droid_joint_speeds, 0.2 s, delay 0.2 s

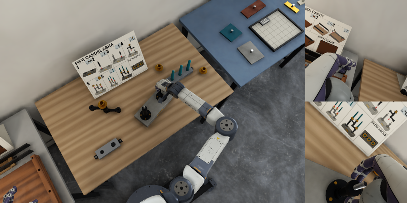R joints 78 78 -91 87 83 -40 9, 569 -502 121, 0 0 -100, 100 6 0, 37, tips 15 20 125, 24 73 125, 7 73 125, -10 40 66, -22 39 60. L joints -1 49 38 130 76 -76 66, 459 342 349, 39 -76 -52, -89 -45 0, 96, tips 15 12 123, 21 -106 124, 4 -106 125, -13 -107 122, -28 -104 102. Torso joints 728. Base. Camera 138 -144 1435, 30 -20 -93, -59 -81 -2

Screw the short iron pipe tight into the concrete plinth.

[-0.24, -0.27, 0.37, -0.73, 1.21, -0.77, -2.27, 0.73, 0.000, 0.010, 0.000, 0.000, -0.010, 0.000, 0.000, -0.010, 0.000, 0.000, 0.000, 0.000, 0.000, 0.000, 0.000, 0.00, 0.00, -0.01, 0.00, 0.00, 0.00, 0.01, 0.00, 0.000, 0.000, 0.000, 0.000, 0.000, 0.000, 0.000, 0.000, 0.000, 0.000, 0.000, 0.000, 0.000, 0.000, 0.000, -0.001, 0.000, 0.000, 0.00]
